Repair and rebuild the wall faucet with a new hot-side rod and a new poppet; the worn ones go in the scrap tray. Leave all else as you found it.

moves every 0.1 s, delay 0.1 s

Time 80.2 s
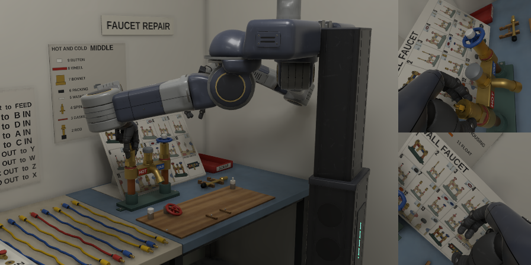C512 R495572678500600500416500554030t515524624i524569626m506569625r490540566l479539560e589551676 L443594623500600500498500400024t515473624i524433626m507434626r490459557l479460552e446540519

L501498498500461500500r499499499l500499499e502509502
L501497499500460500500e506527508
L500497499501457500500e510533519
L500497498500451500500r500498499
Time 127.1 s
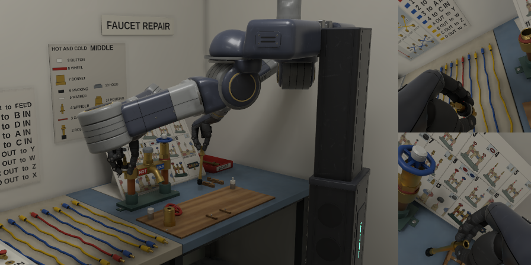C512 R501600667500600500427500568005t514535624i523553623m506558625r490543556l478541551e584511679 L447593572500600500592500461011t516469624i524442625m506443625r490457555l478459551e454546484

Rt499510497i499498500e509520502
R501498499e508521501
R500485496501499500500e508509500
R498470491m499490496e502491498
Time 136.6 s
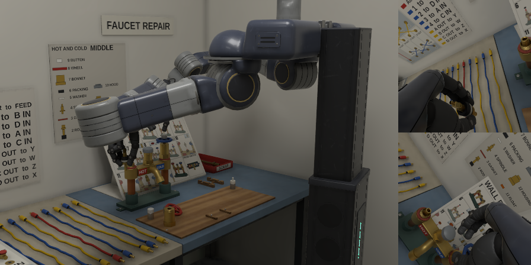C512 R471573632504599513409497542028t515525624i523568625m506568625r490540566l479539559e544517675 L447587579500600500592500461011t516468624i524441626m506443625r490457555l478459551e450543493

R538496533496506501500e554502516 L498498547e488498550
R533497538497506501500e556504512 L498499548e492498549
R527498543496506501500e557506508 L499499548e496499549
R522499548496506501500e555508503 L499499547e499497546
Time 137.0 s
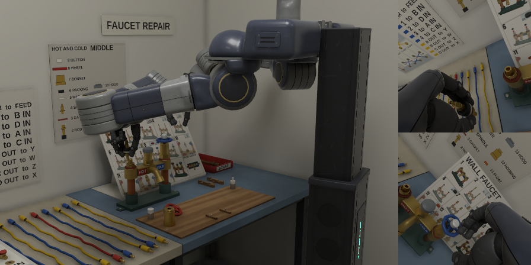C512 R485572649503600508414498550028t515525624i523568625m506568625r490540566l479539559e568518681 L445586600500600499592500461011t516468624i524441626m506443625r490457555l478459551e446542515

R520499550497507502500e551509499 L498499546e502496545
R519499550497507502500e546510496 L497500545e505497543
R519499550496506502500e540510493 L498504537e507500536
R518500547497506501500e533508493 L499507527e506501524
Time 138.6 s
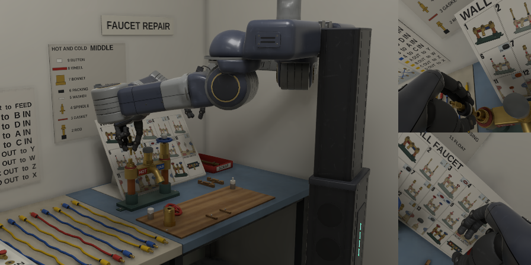C512 R495572679500600500421500561028t515525624i523568625m506568625r490540566l479539559e594524679 L443589623500600500592500461011t516468624i524441626m506443625r490457555l478459551e448541536

hold
L500502499501500501500
L499505498503500502500
L500505497503500503500
L500504497
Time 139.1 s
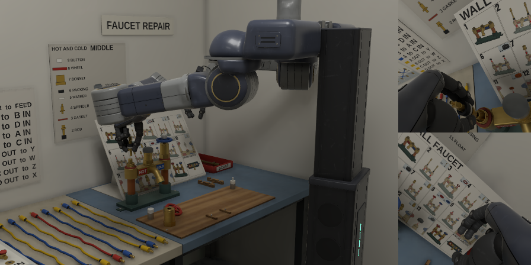C512 R495572679500600500421500561028t515525624i523568625m506568625r490540566l479539559e594524679 L443590623498600502592503461011t516468624i524441626m506443625r490457555l478459551e448542534

L500503498501500501500
L500503499
L501503499
L500503499
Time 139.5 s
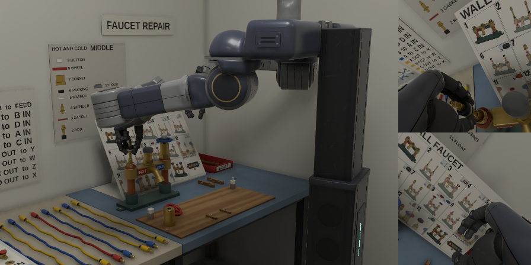C512 R495572679500600500421500561028t515525624i523568625m506568625r490540566l479539559e594524679 L443592623496600503592505461011t516468624i524441626m506443625r490457555l478459551e448543534

hold
L501500498
hold
hold
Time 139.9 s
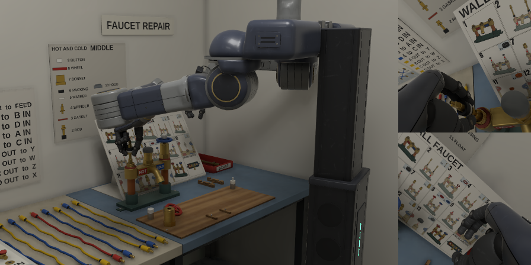C512 R495572679500600500421500561028t515525624i523568625m506568625r490540566l479539559e594524679 L443593623496600503592505461011t516468624i524441626m506443625r490457555l478459551e448544534

hold
hold
L500504499
L500509499
L501509498
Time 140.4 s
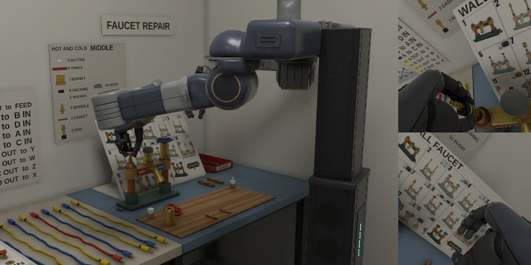C512 R495572679500600500421500561028t515525624i523568625m506568625r490540566l479539559e594524679 L443594623496600503592505461011t516468624i524441626m506443625r490457555l478459551e448544534

L500506498
hold
Lt502484495i497513495
hold
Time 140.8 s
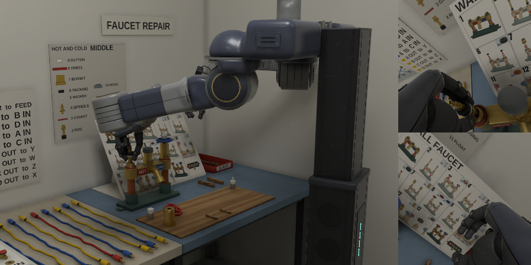C512 R495572679500600500421500561028t515525624i523568625m506568625r490540566l479539559e594524679 L443597623496600503592505461011t516468624i524442626m506443625r490457555l478459551e449546534

L501500499
Lt502488496i498510496m500504498
L501499499500499500500t501496499i499503499m500501499
L500499498t500501500i500499500m500499500
Lt500502500i500498500m500498500
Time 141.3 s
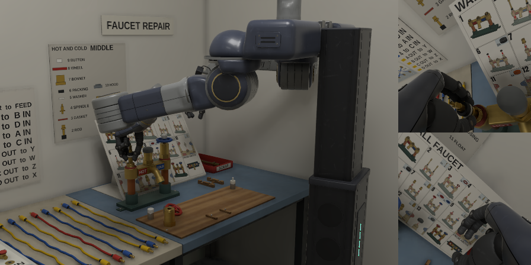C512 R495572679500600500421500561028t515525624i523568625m506568625r490540566l479539559e594524679 L443597623496600503592505461012t516469624i524442625m507443625r490457555l478459551e449546534

Lt500503500i500497500m500497500
L501498499t500504500i500496500m500496500
L501494499t500511500i500487500m500486500r500502504l500500503
L501484498t500512500i500485500m500483500l500501503e498490501
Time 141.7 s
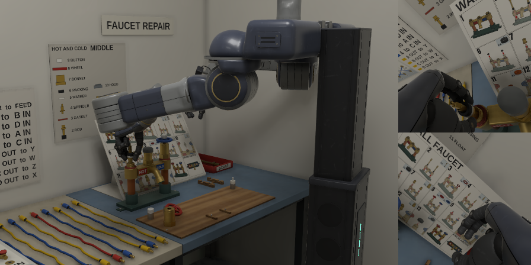C512 R495572679500600500421500561028t515525624i523568625m506568625r490540566l479539559e594524679 L443596623496600503592505462021t515474624i524437626m507438625r490457556l478459551e449546534

L500474498t500508500i499488500r500502507l501502506e497485501
L500470499r500500504e497484501
L501471498500499499500r500500502l500500503
L503473497r500500502l500500502
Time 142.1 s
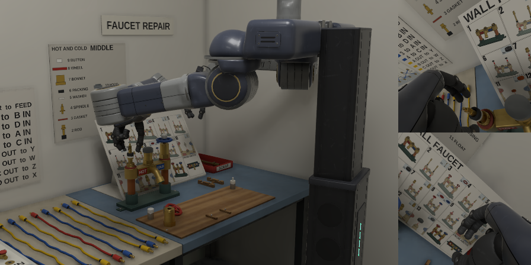C512 R495572679500600500421500561028t515525624i523568625m506568625r490540566l479539559e594524679 L443586623496600503592505462046t515484624i524423626m507422625r490459563l479461557e448539535

L506476493r500500502
L515484480499499500500r500500502
L525493467r500500502l501500501e496498484
L530506461499498499500e497505482
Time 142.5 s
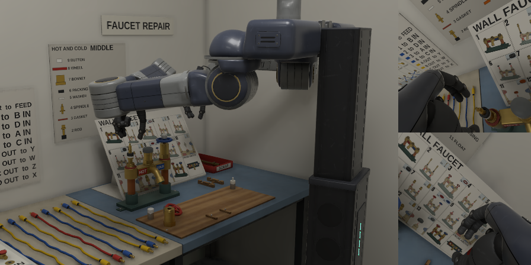C512 R495572679500600500421500561028t515525624i523568625m506568625r490540566l479539559e594524679 L448577617497600503593504463046t515484624i523422626m507422625r490459565l478461559e447537531

L530517461r500501501e498511481
L528526464499499499500e500518482
L526531468499498499500e502520486
L525535470e503520487
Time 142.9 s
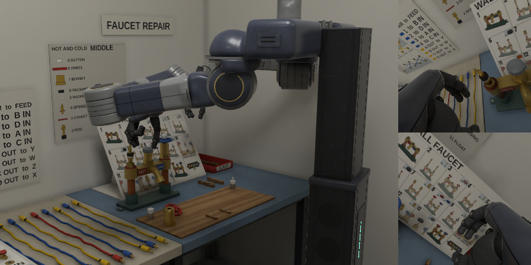C512 R495572678500600500421500561028t515525624i523568625m506568625r490540566l479539559e594524679 L459584603498600502594503465046t515484624i523422626m507422625r490460566l479461560e446541525

L525537470499499499500e504521486
L525538469499499499500e505521486
L524538469499498499500e506520488
L522537472e506519489
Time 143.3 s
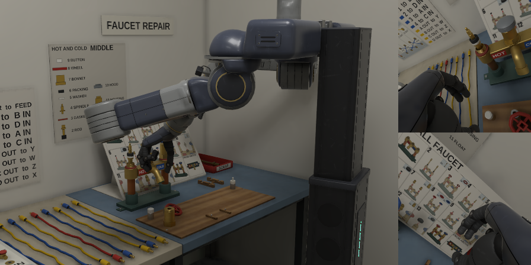C512 R495572679500600500421500561028t515525624i523568625m506568625r490540566l479539559e594524679 L471602589499600501594501467046t515484624i523422626m507422625r490460566l479461560e449553518

L518536477499499499500e507518491
L512535486499499499500e506515495
L505532493e506512497
L502520497e503506499
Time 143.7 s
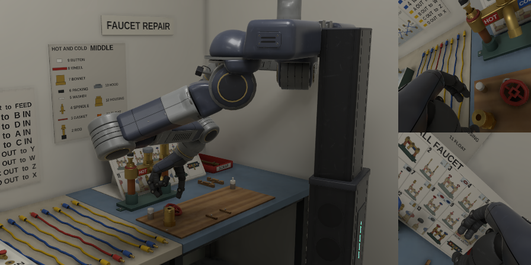C512 R495572678500600500421500561028t515525624i523568625m506568625r490540566l479539559e594524679 L478618581500600500595500469046t515484624i523422626m507422625r490460566l479461560e451559515

hold
hold
L500499499
L500501499t500496500i500505500m500504500
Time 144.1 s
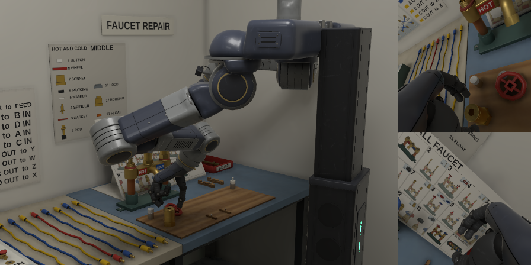C512 R495572679500600500421500561028t515525624i523568625m506568625r490540566l479539559e594524679 L478621581500600500595500469046t515484624i523422626m507422625r490460566l479461560e452560515

L500509499t500494499i500504499m500503499
L500517498t501479496i499511498m499510497r500499498l500500498
L500517498t500497500i500503500m500502500r500499500l500501500
L500513498t501485497i499509499m500508499r500500498l500500499
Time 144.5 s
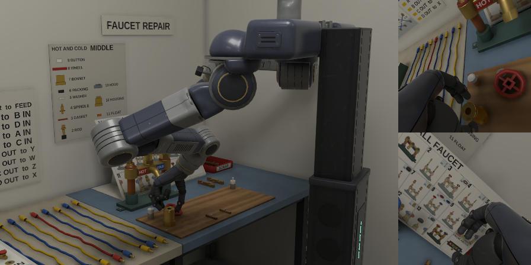C512 R495572679500600500421500561028t515525624i523568625m506568625r490540566l479539559e594524679 L478626581500600500595500469027t516472622i523430625m506429624r490459565l479461559e453562514

L500507499t499509502i501497501m500497502r500500501l500500501
Li501496501
Lt499510501i501495500
Lt500503500i500498500
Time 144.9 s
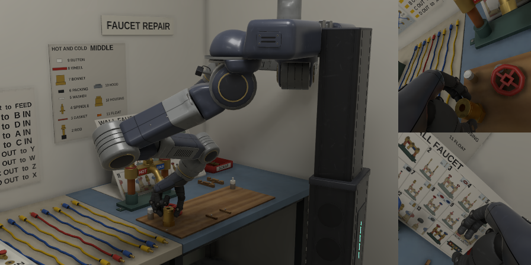C512 R495572679500600500421500561028t515525624i523568625m506568625r490540566l479539559e594524679 L478629581500600500595500469036t515479624i524427626m506427625r490459566l479461559e453562514

L501499499t500494500i500506500m500505500
L501499499500499500500t500494500i500505500
Lt500495500i500506500m500506500
Lt500496500i500506500m500506500
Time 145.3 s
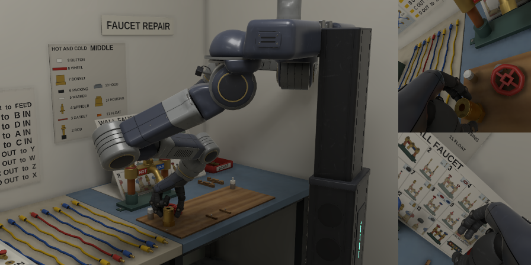C512 R495572679500600500421500561028t515525624i523568625m506568625r490540566l479539559e594524679 L478629581500600500595500470030t515476624i524431626m506431626r490459566l479461559e453563515

L501500499500501500500t500496500i500506500m500506500
Lt500498499i499502499m500502499
L501500498500499500500t501492498i499504499m500503498r500500499l500500499
L501500498500500500500t502485496i499506498m500506497r500500497l501500497
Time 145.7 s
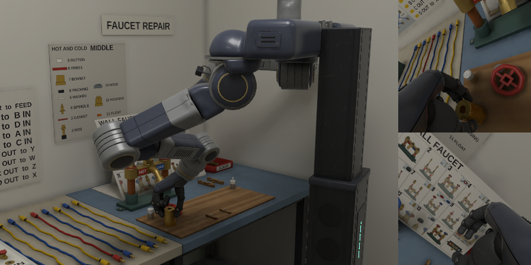C512 R495572679500600500421500561028t515525624i523568625m506568625r490540566l479539559e594524679 L478629581500600500595500469026t515475625i524434626m506434626r490459566l479461559e453563515

L500499499t502484496i499508498m500507497
Lt501484496i499509497m500508497r500500497l501499497
L500497499501499500500r500500497l500500498
L500483499501494500500l500500498e500498505
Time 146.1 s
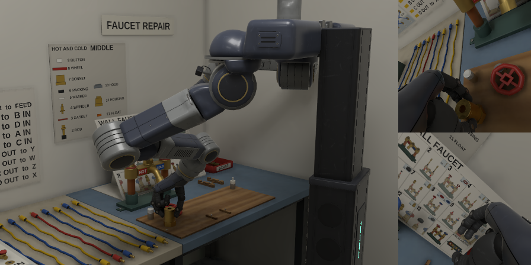C512 R495572679500600500421500561028t515525624i523568625m506568625r490540566l479539559e594524679 L478629581500600500595500469024t515474624i524435625m506434625r490459562l479460556e453563514

L500468500500488500500i498508498r500500497l500500498e500500510
L498462502500485500500e503503514
L496462506500485500500t502484496r500499497l500499498e503504517
L489462513500484500500e499493526
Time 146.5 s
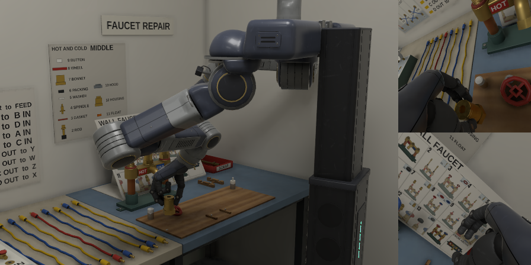C512 R495572679500600500421500561028t515525624i523568625m506568625r490540566l479539559e594524679 L477615581500600500599500487024t515474624i524434625m506435625r490460559l479460554e454563519

L483462520499482501500e492474536
L480462524499481501500m500506498r499499498l500499498e487452540
L480462526500481500500e489442537
L480461525501481500500e494443530
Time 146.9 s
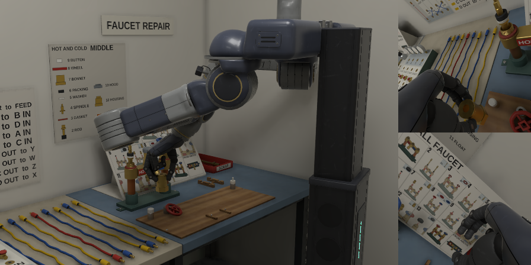C512 R495572679500600500421500561028t515525624i523568625m506568625r490540566l479539559e594524679 L469599591500600499599500514023t515473624i524434626m506437624r490458557l478459551e449546535

L480461524501481500500e500449526
L480462524500481500500e504453524
L480464525500481500500e509457524
L479468527500482500500e512464523
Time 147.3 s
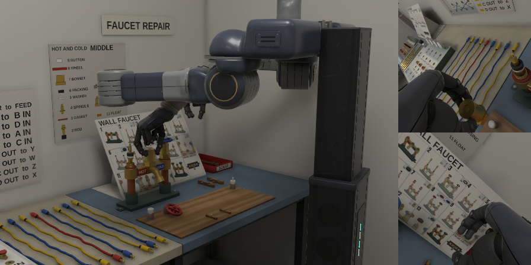C512 R495572679500600500421500561028t515525624i523568625m506568625r490540566l479539559e594524679 L461585601500600500592500538023t515473624i524433626m506437625r490458556l478459551e450530544

L477474528500482500500i499510497m500504499r500499500e516474527
L474484530500482500500e520478529
L473493532501483500500e525483534
L477501528501484501500e526494533
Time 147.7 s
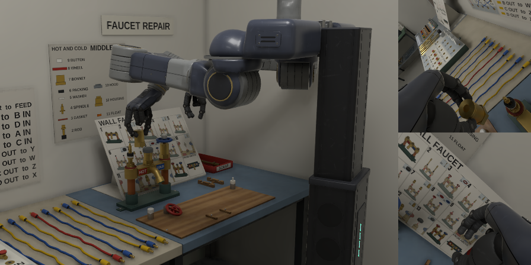C512 R495572679500600500421500561028t515525624i523568625m506568625r490540566l479539559e594523679 L450574615501600499576500565023t515473624i524434626m506437625r490457556l478459551e460515559

L484510519501485501500
L491521508501487501500
L496526500500489501500
L499518497500493501500
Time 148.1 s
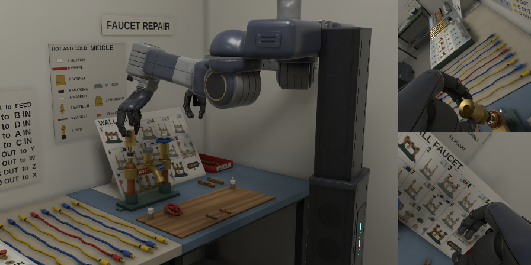C512 R495572679500600500421500561028t515525624i523568625m506568625r490540566l479539559e594523679 L443580623500600500560500580023t515473624i525434626m506436625r490457556l478459551e466521568

L501506498
L501500498
hold
hold
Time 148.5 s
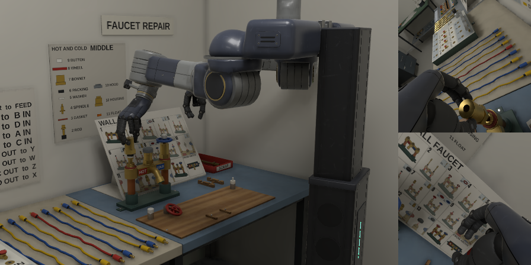C512 R495572679500600500421500561028t515525624i523568625m506568625r490540566l479539559e594523679 L443583623500600500557500582023t515473624i525434626m506436625r490457556l478459551e467522569

hold
L500499498
hold
L500499497
hold
L500499498
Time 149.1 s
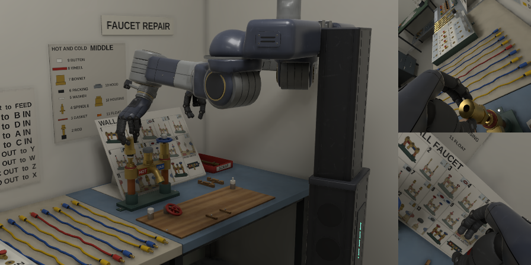C512 R495572679500600500421500561028t515525624i523568625m506568625r490540566l479539559e594523679 L443583623500600500557500582023t515473624i525434626m506436625r490457556l478459551e466522569

hold
hold
L502500498
L502503497
L501509497t503484496i498511497m500503499
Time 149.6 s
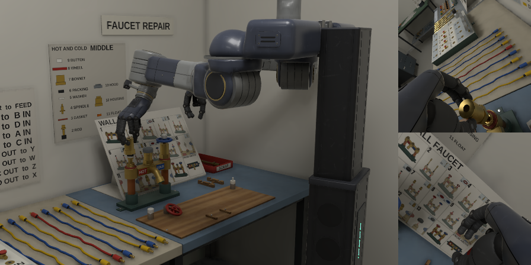C512 R495572679500600500421500561028t515525624i523568625m506568625r490540566l479539559e594523679 L443584623500600500557500582023t515473624i525434626m506436625r490457556l478459551e466522569

L501512498
L501512498
L501511498
L500510498
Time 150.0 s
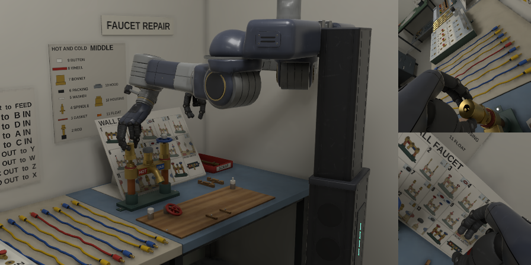C512 R495572679500600500421500561028t515525624i523568625m506568625r490540566l479539559e594523679 L444589622500600500557500582023t515473624i525433626m506436625r490457556l478459551e466526569

L501508498
L501506498
L500503499
L500501499
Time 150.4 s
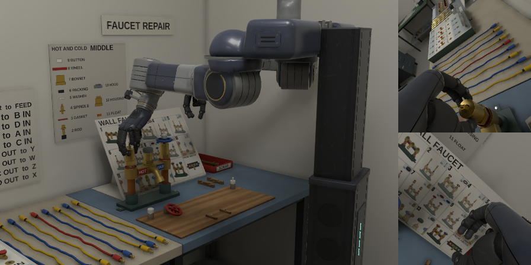C512 R495572679500600500421500561028t515525624i523568625m506568625r490540566l479539559e594523679 L444593622500600500557500582023t515473624i525433626m506436625r490457556l478459551e466527569

hold
hold
L499499498501499500500t503486496i498509497
Lt501494499i499504499m500501500
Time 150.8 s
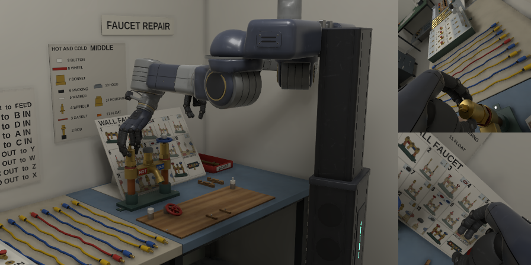C512 R495572679500600500421500561028t515525624i523568625m506568625r490540566l479539559e594523679 L444593623500600500557501582023t515473624i524434626m506436625r490457556l478459551e467528569

Lt500501500i500499500m500499500
L499500499t500502500i500498500m500498500
L499501499500501500500t500502500i500497500m500497500
L499503500t501503500i500496500m500496500
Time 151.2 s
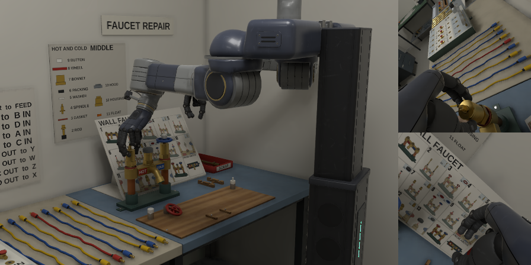C512 R495572679500600500421500561028t515525624i523568625m506568625r490540566l479539559e594523679 L444593623500600500557500582028t514476624i524432625m506435625r490457556l478459551e466528569

Lt501504500i500495500m500493500r500500503l500500502
L501501499t501503500r500501504l500501503
Lt500501500r500502507l501502506
L501500498l500501503
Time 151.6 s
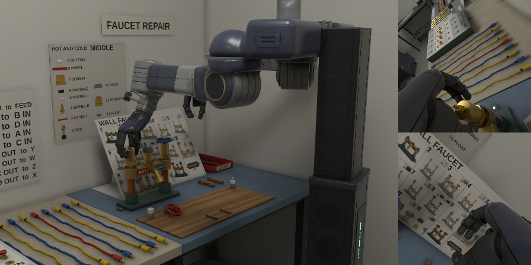C512 R495572679500600500421500561028t515525624i523568625m506568625r490540566l479539559e594523679 L443594623500600500557500582037t515480624i524427626m506428625r490458559l478459553e467528570

Lr500499503
Li500501500r500500502l500500502
Lt500495500i500505500m500504500r500501503l501501504
L501500499500499500500m500505500
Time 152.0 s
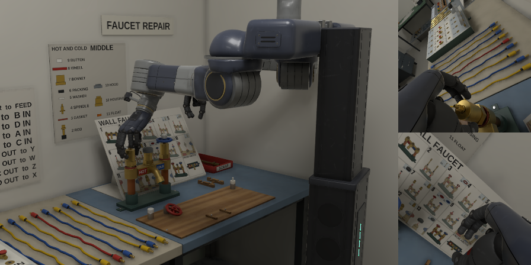C512 R495572679500600500421500561028t515525624i523568625m506568625r490540566l479539559e594523679 L443594623500600500557500582037t515479624i524427625m506427625r490459564l478460557e467528570

Lt500495500i500506500m500505500
L501499498t500495500i500506500m500505500
L500499498500502500500t500499500i500506500m500505500
L500499498500501500500t500496499i499503499m500501499
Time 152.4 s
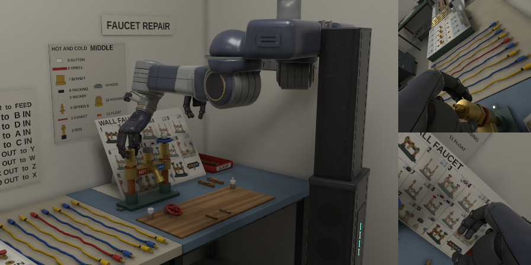C512 R495572679500600500421500561028t515525624i523568625m506568625r490540566l479539559e594523679 L443594623500600500557500582027t515475625i524433626m506433625r490460566l479461560e467529570

Lt501487497i499506498m500504498r500500498l500500498
Lt502478494i498509497m500507497r500500497l501500497
Lt502476492i498511496m500509496r500500497
Lt502476492i498512496m499511496r500500497l501499497
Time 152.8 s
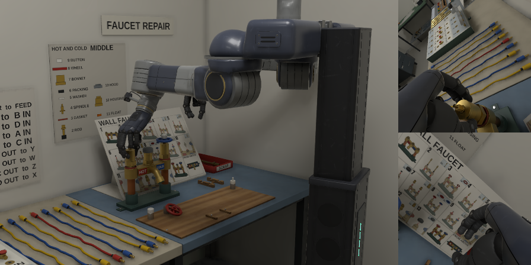C512 R495572679500600500421500561028t515525624i523568625m506568625r490540566l479539559e594523679 L443594623500600500557500582024t515473624i524434626m506434625r490460564l479461557e467529570

Lr500500497
Lr500500497l500500498
Lr500500497l500500498
L500499498500510500500e494493494
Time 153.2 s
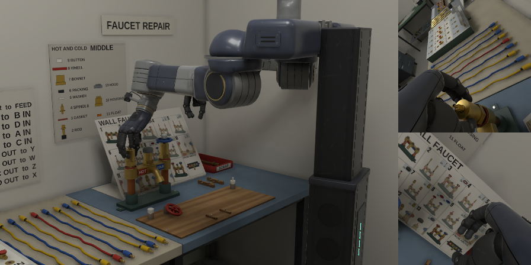C512 R495572679500600500421500561028t515525624i523568625m506568625r490540566l479539559e594523679 L443594623500600500557500582023t515473624i524435625m506434625r490460561l479460555e467529570

L500499498500530500500r500499497l500499498
L500499498501544500500e475481470
L500499498501550500500
L500499498500552500500r500499499l500499499e476484463
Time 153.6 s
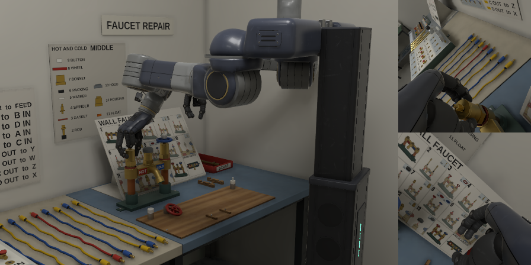C512 R495572679500600500421500561028t515525624i523568625m506568625r490540566l479539559e594523679 L443594623500600500584500554023t515473624i524434625m505434625r490459558l479460552e461524562

L500499498500553500500e478484460
L500499498500553500500
L500499498500553500500m501509497r499499499l500499499e482492454
L500499498500551500500
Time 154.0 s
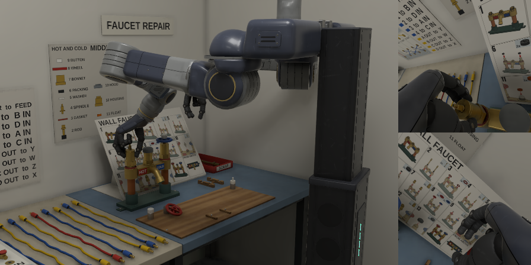C512 R495572679500600500421500561028t515525624i523568625m506568625r490540566l479539559e594523679 L443594623500600500595500469023t516473624i524434625m505435625r490458557l478459551e449516540

L500499498501546500500e490498462
L500499499501542499500t500478493i498513496r500499499e494496470
L500499499500538499500e496499478
L500499499500534500500
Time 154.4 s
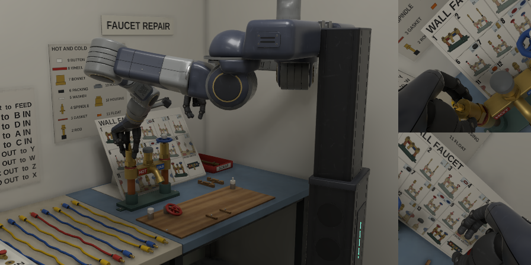C512 R495572679500600500421500561028t515525624i523568625m506568625r490540566l479539559e594523679 L443594623500600499554499416023t516472624i524434625m506434625r490457556l478458551e446515527

L500499499501531500500
L500499499501530499500
L500499499501531499500
L501499499501532500500e499549498
